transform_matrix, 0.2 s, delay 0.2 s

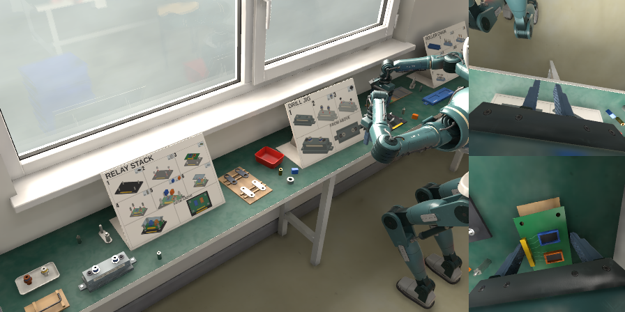R 590 -159 18, 1 0 -100, 100 1 1, 89. L 301 320 131, 0 0 -100, 6 100 0, 28. Base. Camera -556 1715 1229, 63 -48 -61, -61 -79 0
right matrix: -0.013 1.000 0.008 0.590 1.000 0.013 0.003 -0.159 0.003 0.008 -1.000 0.018; gripper: 0.089
left matrix: -0.998 0.064 -0.005 0.301 0.064 0.998 0.005 0.320 0.005 0.005 -1.000 0.131; gripper: 0.028
base: 0.000 0.000 0.000

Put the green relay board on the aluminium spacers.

right matrix: -0.012 1.000 0.008 0.591 1.000 0.012 0.004 -0.159 0.004 0.008 -1.000 0.020; gripper: 0.073
